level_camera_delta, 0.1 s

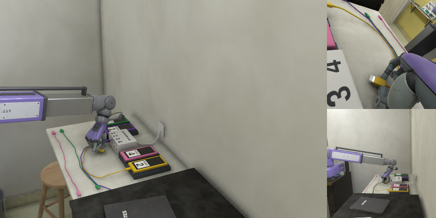R -264 783 1303, 9 100 -1, -46 3 -89, 0, tips 15 37 102, 20 61 105, 7 33 70, -8 29 64, -17 31 56. Base. Camera 781, 1 39 92, 100 -3 0

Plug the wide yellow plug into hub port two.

R500500500500500500500t500499500i500501500m500500501r499500500l500500501 B500500500
